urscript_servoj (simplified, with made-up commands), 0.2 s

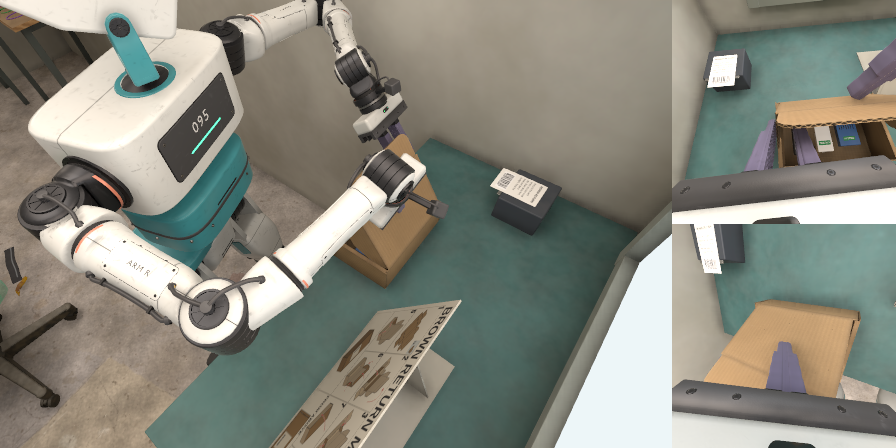R joints 86 14 -80 80 -81 72 86, 494 87 179, -2 49 -87, -39 -81 -45, 0. L joints 77 69 -80 131 57 -64 52, 491 219 159, 59 -20 -79, -28 -96 3, 26. Torso joints 337. Base. Camera 590 -420 826, -25 53 -81, 94 34 -7
right: servoj([1.5036, 0.2517, -1.4009, 1.3902, -1.4171, 1.2573, 1.4941])
right: rq_move(255)
left: servoj([1.3490, 1.2012, -1.3991, 2.2788, 1.0022, -1.1221, 0.9029])
left: rq_move(203)
set_torso([0.337])
set_base([0.000, 0.000, 0.0000])

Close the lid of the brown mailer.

right: servoj([1.5023, 0.2513, -1.4036, 1.3961, -1.4219, 1.2521, 1.4992])
left: servoj([1.3775, 1.2029, -1.3897, 2.2712, 1.0718, -1.1546, 0.8422])
set_base([0.000, 0.000, 0.0002])
